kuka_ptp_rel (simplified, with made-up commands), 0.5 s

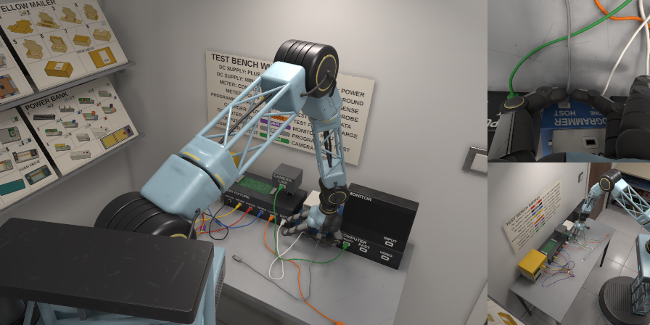R joints 33 61 -3 99 43 17 -150, 650 -367 34, 20 5 -98, 27 96 11, 6, tips 0 -15 158, 30 119 162, 0 14 159, -30 125 157. Torso joints 677. Base. Camera -403 -237 975, 85 12 -52, 15 -99 2

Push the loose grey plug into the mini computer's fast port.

PTP_REL {A1 0.12, A2 -0.04, A3 0.10, A4 0.13, A5 0.00, A6 -0.11, A7 -0.09}
GRIP(21.8)
SET_thumb({thumb_x 0.0, thumb_y -3.0, thumb_z 0.3})
SET_middle({middle_x 0.0, middle_y 0.0, middle_z 1.7})
